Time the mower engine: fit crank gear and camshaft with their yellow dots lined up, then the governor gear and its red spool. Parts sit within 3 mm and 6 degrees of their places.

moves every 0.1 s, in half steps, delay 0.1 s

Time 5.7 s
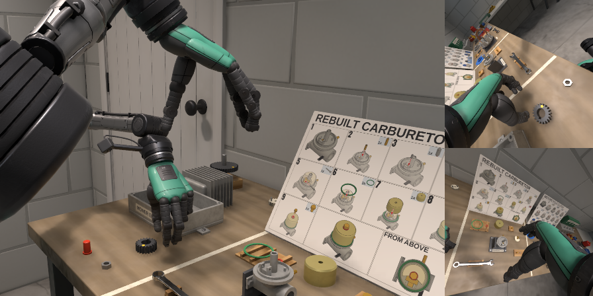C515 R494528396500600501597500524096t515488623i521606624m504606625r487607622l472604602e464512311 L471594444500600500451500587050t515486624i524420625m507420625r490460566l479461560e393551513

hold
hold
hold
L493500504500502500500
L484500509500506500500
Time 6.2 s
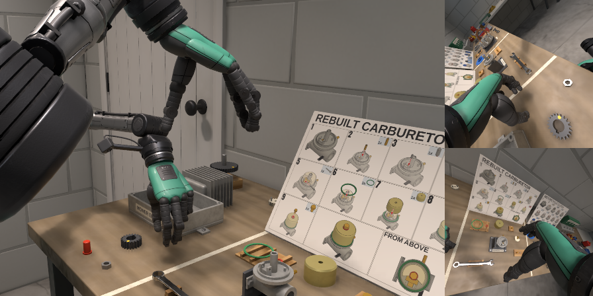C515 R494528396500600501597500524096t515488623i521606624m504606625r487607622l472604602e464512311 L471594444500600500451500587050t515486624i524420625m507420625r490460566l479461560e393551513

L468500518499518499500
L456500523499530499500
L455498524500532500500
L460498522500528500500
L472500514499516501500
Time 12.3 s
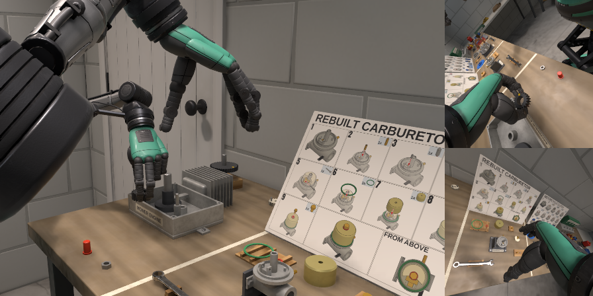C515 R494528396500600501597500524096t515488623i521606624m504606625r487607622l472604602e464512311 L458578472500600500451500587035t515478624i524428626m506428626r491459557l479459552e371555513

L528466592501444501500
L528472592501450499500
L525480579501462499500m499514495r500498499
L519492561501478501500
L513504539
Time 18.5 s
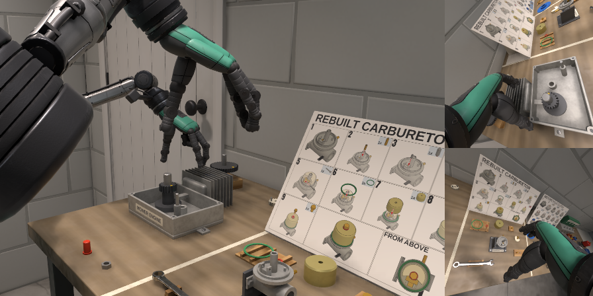C515 R494528396500600501597500524096t515488623i521606624m504606625r487607622l472604602e464512311 L477574514500600500402500519093t514507625i524399626m506400626r490459565l478461559e376554513

L543484558500424500500
L543486558500422500500
L543486558500422500500e552482502
L545488559501422501500e561478497
L543488561503422500500
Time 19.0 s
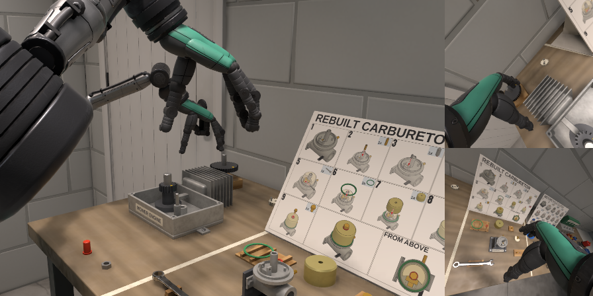C515 R494528396500600501597500524096t515488623i521606624m504606625r487607622l472604602e464512311 L487570528500600499410500456093t515507625i524399626m506399626r490459566l478461559e386552514

L544494562501422501500
L548498564501426501500
L545512559503444500500
L537522550503466500500
L521526532501484499500
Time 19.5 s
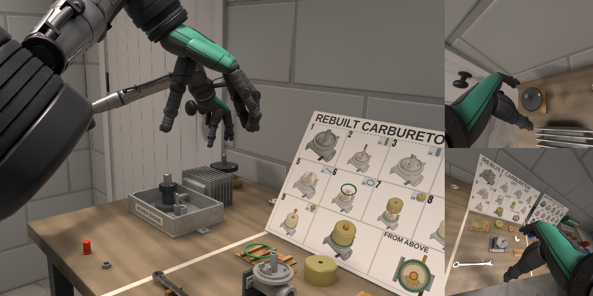C515 R495528396500600501597500524096t515488623i521606624m504606625r487607622l472604602e464512311 L499569545500600499455499411092t515507625i524399626m506399626r490459566l478461559e407547509

L508522512
L500514503
hold
hold
hold
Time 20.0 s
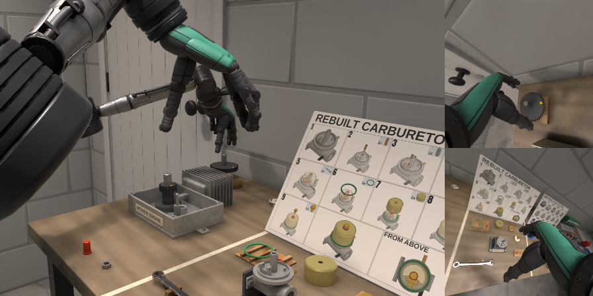C515 R494528396500600501597500524096t515488623i521606624m504606625r487607622l472604602e464512311 L502573549501600500462500408092t515507625i524399626m506399626r490459566l478461559e411548508

hold
L497508500
L496520498
L497536500501500501500e491506505
L497550500e493508507
L500552500
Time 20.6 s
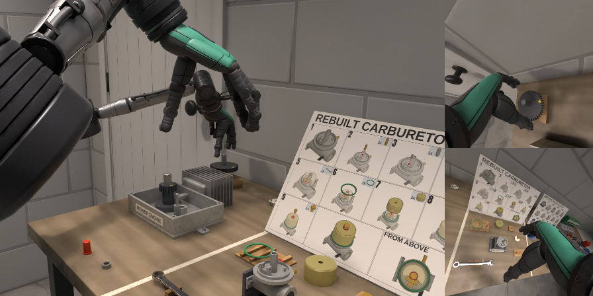C515 R494528396500600501597500524096t515488623i521606624m504606625r487607622l472604602e464512311 L501578549500600500462500408092t515507625i524399626m506399626r490459566l478461559e410549509

L500548500
L497534500
L497520500
L500508500
hold
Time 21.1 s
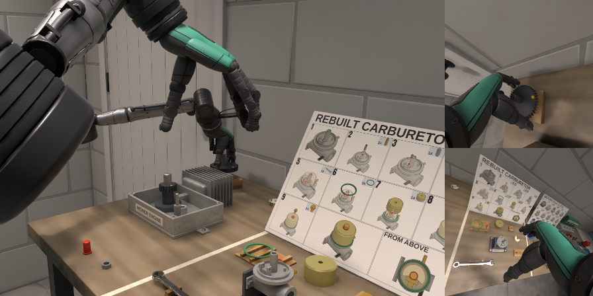C515 R494528396500600501597500524096t515488623i521606624m504606625r487607622l472604602e465513311 L501589549500600500462500408092t515507625i524399626m506399626r490459566l478461559e408552510

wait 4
L499498499
hold
hold
L500498500
hold
Lt500499500m500502500
Lt500496500i500503500m500504500
Lm500504500
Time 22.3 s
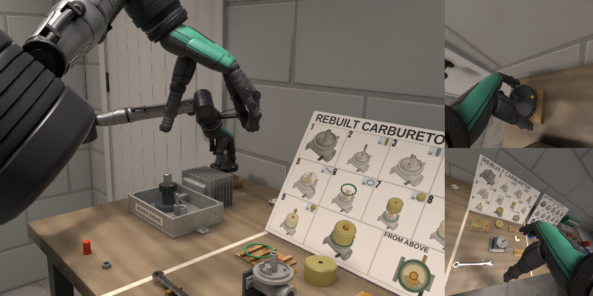C515 R494528396500600501597500524096t515488623i521606624m504606625r487607622l472604602e465513311 L501589549500600500462500408091t515506625i524399626m506400626r490459566l478461559e408552510

Lt500497500m500504500
Lt500497500i500502500m500504500
Lt500497500i500503500m500504500
Lt500497500m500505500
Lt500502500i500502500m500499500
Li500502500m500499500
Li500503500
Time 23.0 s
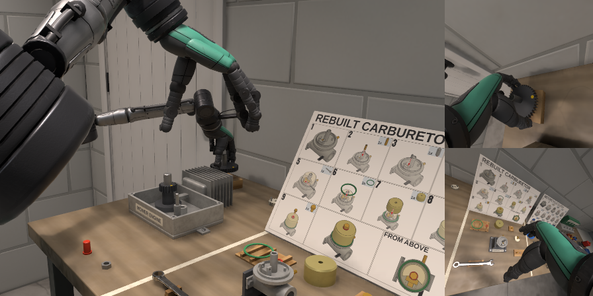C515 R494528396500600501597500524096t515488623i521606624m504606625r487607622l472604602e465513311 L501589549500600500462500408082t515503625i524405626m506406626r490459566l478461559e408552510

hold
Lt501493501i500501500m500503500r500501499
Lt501478501i500507501m500511499r500500497l501500498
Lt502464499i499515501m500517498
L500498500t501462497i499519500m500518497r500500497l501500497
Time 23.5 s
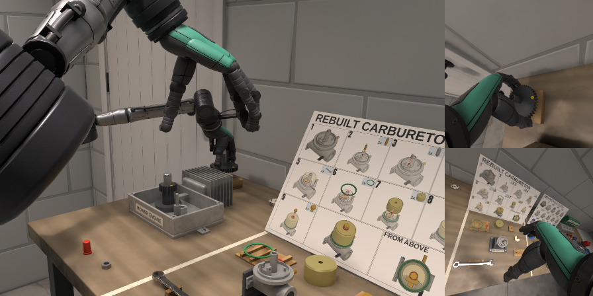C515 R494528396500600501597500524096t515488623i521606624m504606625r487607622l472604602e465513311 L501589549500600500462500408078t515500625i524407626m506407625r490460565l479461559e408552510

L500488500i498520500m500519498r500500497
L500474500l500500498
L500456500500500500500r500500497l500500498
L498442494500502500500l500500498
L491426481500518500500t502463496r500500497l500499498
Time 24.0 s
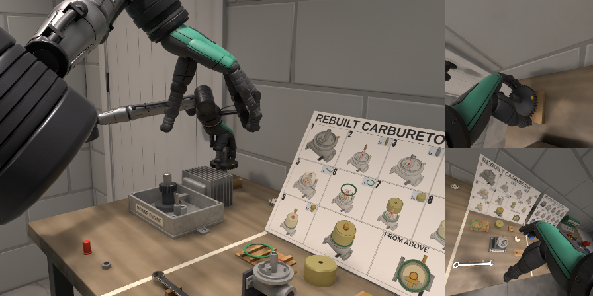C515 R495528396500600501597500524096t515488623i521606624m504606625r487607622l472604602e465513311 L501585549500600500462500408076t515499625i524408626m506408625r490460561l479460555e409551510

L486422467500536500500
L480440456500556500500r500499498l500499498e454490511
L479462452500570500500e442496513
L479476455499576499500
L480486456499576499500r499499499l500499499
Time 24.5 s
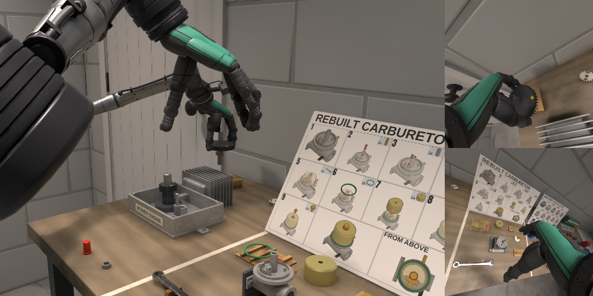C515 R494527396500600501597500524096t515488623i521606624m504606625r487607622l472604602e464512311 L498570540499600500429500429075t515499625i524408626m506408625r490459558l478459552e400548512

L483486456499576499500
L482488455499576499500
L480488456499578499500r500499499
L480488456499578499500
L483492456499576499500
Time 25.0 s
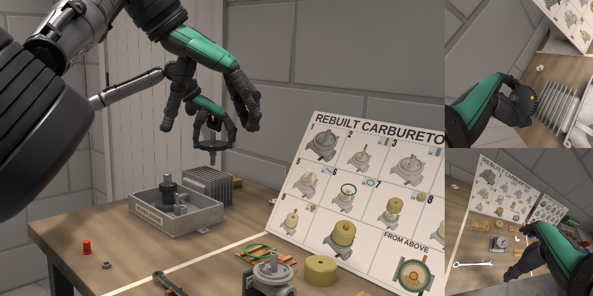C515 R494528396500600501597500524096t515488623i521606624m504606625r487607622l472604602e465512311 L492568528500600500400500500075t515499625i524408626m506408625r490458556l478458551e393551513

L483492456499576499500
L482494455499576501500e526492496
L482492455499578501500
L482492455499578499500
L482496455497576500500
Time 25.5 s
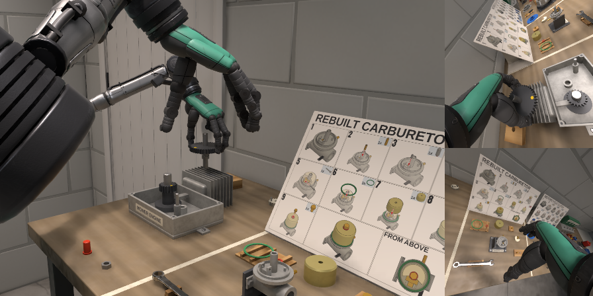C515 R495528396500600501597500524096t515488623i521606624m504606625r487607622l472604602e465512311 L488567516500600500425500566075t515499625i524408626m506408625r490458556l478458551e400550512

L482498455499576501500
L482498455500576500500
L482498455500576500500e545490484
L482500455500574503500e544488483
L483500459499568501500e534484484
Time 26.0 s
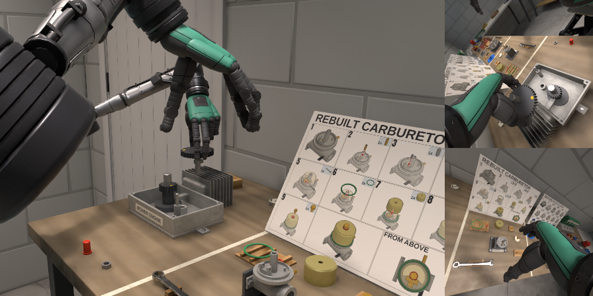C515 R495528396500600501597500524096t515488623i521606624m504606625r487607622l472604602e464512311 L483567504500600500487500599076t515499625i524408626m506408625r490458556l478458551e411548508

L487502464500562500500e519462486
L484500461500560500500e508438485
Re497494500 L479508452501564501500e504436483
L476516449500560500500e497448484
L479532458500540500500e499482496
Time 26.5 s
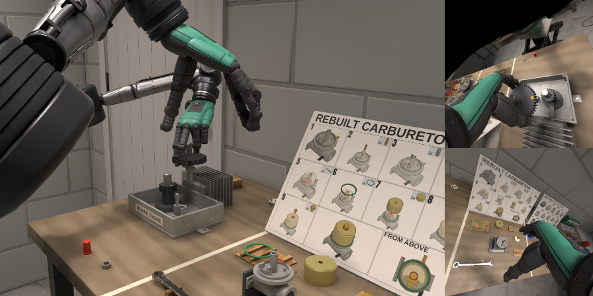C515 R494528396500600501597500524096t515488623i521606624m504606625r487607622l472604602e464512311 L478569493500600500545500589075t515499625i524408626m506408625r490458556l478458551e414536504

L488532471499522501500e494504502
L494524487e497506503
L497512497
hold
L499496499
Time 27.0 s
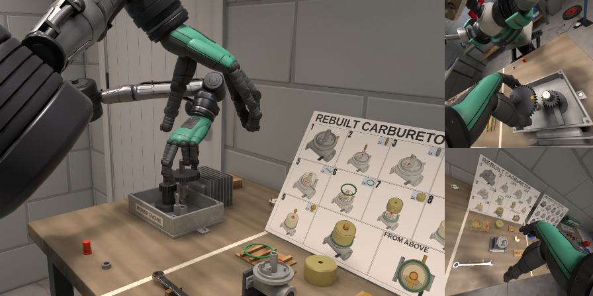C515 R494528396500600501597500524096t515488623i521606624m504606625r487607622l472604602e464512311 L476576488499600500558501581075t515499625i524408626m506408625r490458556l478458551e413536505

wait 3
Lt501463497
hold
hold
L499498499
L497500500501498499500
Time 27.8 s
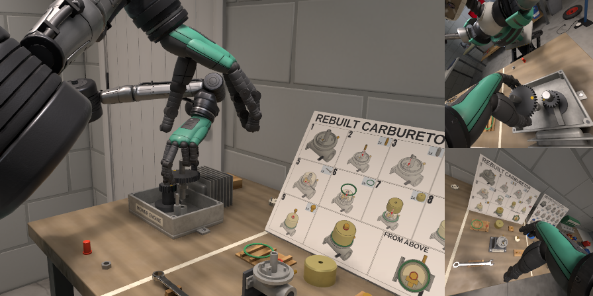C515 R495528396500600501597500524096t515488623i521606624m504606625r487607622l472604602e464512311 L476577488499600500558501582076t515499625i524408626m506408625r490458556l478458551e413537505

L497504500503498500500
L497506500503498500500
L499506499503498500500
L499506499
L499506499501498501500
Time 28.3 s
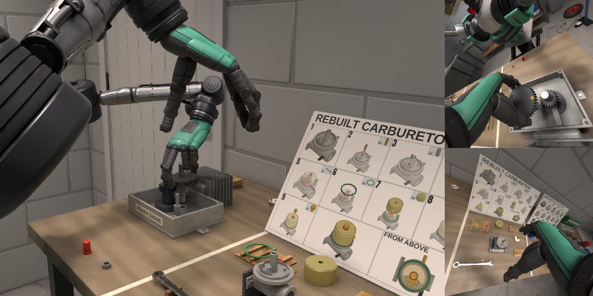C515 R495528396500600501597500524096t515488623i521606624m504606625r487607622l472604602e464512311 L476579488499600502556499583076t515499625i524408626m506408625r490458556l478458551e412537505

L497506500
L497506500
L499506499
L499506499
L500506500
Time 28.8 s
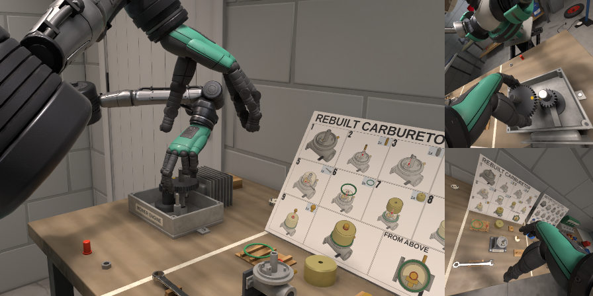C515 R495528396500600501597500524096t515488623i521606624m504606625r487607622l472604602e464512311 L476582488498600502556499583076t514499625i524408626m506408625r490458556l478458551e412539506

L500506500
L499506499
L499506499
L500506500
L500506500500498500500
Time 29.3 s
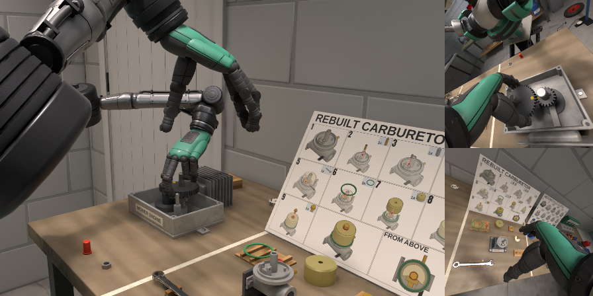C515 R495528396500600501597500524096t515488623i521606624m504606625r487607622l472604602e464512311 L476585488498600502556499583076t514499625i524408626m506408625r490458556l478458551e412540506

L499506499
L499506499
L500504500501498499500
L500500500
L497498500
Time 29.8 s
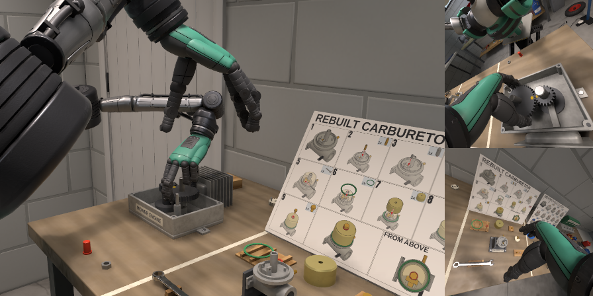C515 R495528396500600501597500524096t515488623i521606624m504606625r487607622l472604602e464512311 L476588488498600502554499584076t515499625i524408626m506408625r490458556l478458551e412540506

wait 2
L500496500t502469498i498516500m500516498
L500498500t500487501i499507501m500507500
Lt500501500i500499500m500499500
Lt500501500
Lt500501500i500498500m500498500
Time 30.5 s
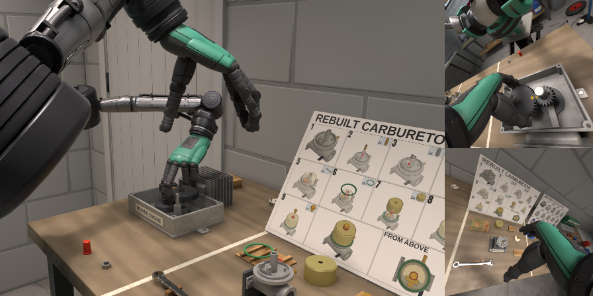C515 R494528396500600501597500524096t515488623i521606624m504606625r487607622l472604602e464512311 L476588488498600503554499584082t515502625i524405626m506405626r490458556l478458551e412541507

Lt500501500i500498500m500498500
Lt500503500i500497500m500497500
L500498500
L500490500i500498500m500495500r500502502l500501501
L499478499t500502500i500498500r500502506l501502505e499486496
L499462499497500500500l500501503
L497450500496500498500i500499500l501502504
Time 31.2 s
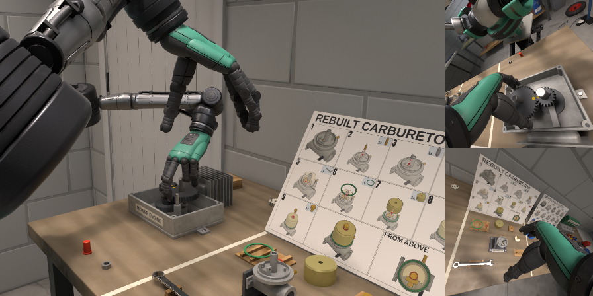C515 R494528396500600501597500524096t515488623i521606624m504606625r487607622l472604602e464512311 L476583488499600502554499584090t514506625i524401626m506400626r490460561l478460555e412538506

L499456501497500497500t501501500r500500502l501502503
L499470501497500497500i500499500r500500502
L500486500r500500502l500500502
L500494500r500500502
Lr500500502
